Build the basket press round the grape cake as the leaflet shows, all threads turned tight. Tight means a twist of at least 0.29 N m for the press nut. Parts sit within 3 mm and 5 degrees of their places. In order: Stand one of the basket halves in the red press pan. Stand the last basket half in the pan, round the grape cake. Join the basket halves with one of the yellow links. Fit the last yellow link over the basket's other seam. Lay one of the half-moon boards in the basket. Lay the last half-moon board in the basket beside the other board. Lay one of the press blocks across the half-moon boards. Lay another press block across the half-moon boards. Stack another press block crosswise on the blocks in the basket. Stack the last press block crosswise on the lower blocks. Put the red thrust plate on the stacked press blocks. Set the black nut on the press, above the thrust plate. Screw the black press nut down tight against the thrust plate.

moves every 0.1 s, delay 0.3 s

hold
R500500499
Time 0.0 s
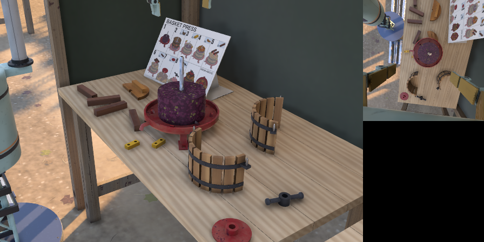C528 R499576578500600500584500554176e391442574

hold
R500500498 B500500501
R500500498 B500500502
R500500496500501500500 B500500503
R500500495 B500500504
R500500495500501500500 B500500504
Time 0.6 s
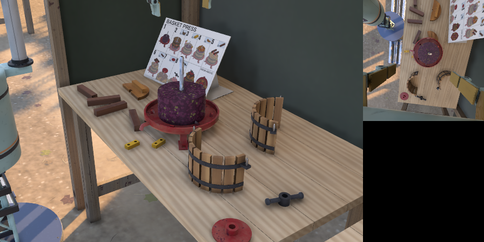C528 R499576577500600500584500554176e392442573

R500500495500501500500 B500500505
R500500493 B500500505
R500500491500501500500 B500500506
R500500490500502500500 B500500507
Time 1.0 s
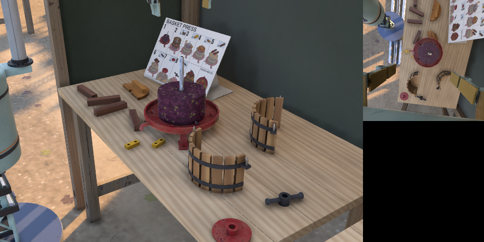C528 R499576578500600500584500554176e391442574

R500500490 B500500507
R500500490500502500500 B500500508
R500500489 B500500508
R500500488499502500500 B500500509
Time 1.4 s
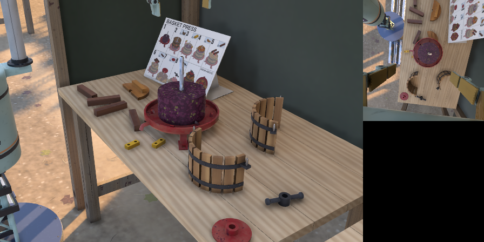C528 R499576577500600501584500554176e391442573

R500500487499502500500 B500500510
R500500486500502500500 B500500511
R500500485500502500500 B500500511
R500500484500502500500 B500500512
